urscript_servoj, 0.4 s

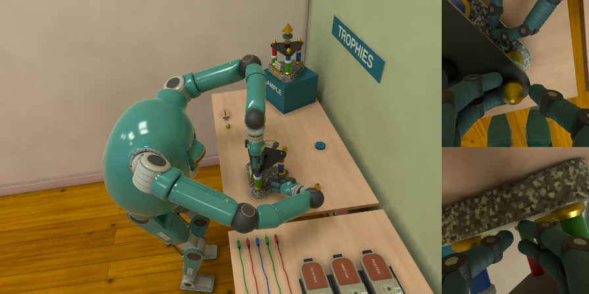R joints 82 37 -71 57 -37 83 1, 466 -9 58, -56 72 -42, -83 -50 26, 4, tips 0 -11 146, 12 10 146, -12 10 147. L joints 121 37 -85 106 -78 79 -7, 398 -29 175, 0 0 -100, -16 -99 0, 27, tips 0 22 145, 12 -22 147, -12 -22 147. Torso joints 427. Base. Camera 422 -884 1056, -14 74 -66, 99 8 -11
servoj([1.4299, 0.6425, -1.2388, 0.9901, -0.6521, 1.4562, 0.0088]) # right
rq_move(247) # right
set_thumb([0.000, -0.011, 0.146]) # right
set_index([0.012, 0.010, 0.146]) # right
set_middle([-0.012, 0.010, 0.147]) # right
servoj([2.1144, 0.6537, -1.4829, 1.8442, -1.3556, 1.3873, -0.1171]) # left
rq_move(200) # left
set_thumb([0.000, 0.022, 0.145]) # left
set_index([0.012, -0.022, 0.147]) # left
set_middle([-0.012, -0.022, 0.147]) # left
set_torso([0.427])
set_base([0.000, 0.000, 0.0000])

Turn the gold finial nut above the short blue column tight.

servoj([1.4297, 0.6445, -1.2398, 0.9924, -0.6560, 1.4531, 0.0078]) # right
rq_move(248) # right
set_middle([-0.012, 0.010, 0.146]) # right
servoj([2.1634, 0.6627, -1.5394, 1.8485, -1.3214, 1.3366, 0.7533]) # left
set_thumb([0.000, 0.023, 0.146]) # left
set_index([0.012, -0.022, 0.146]) # left
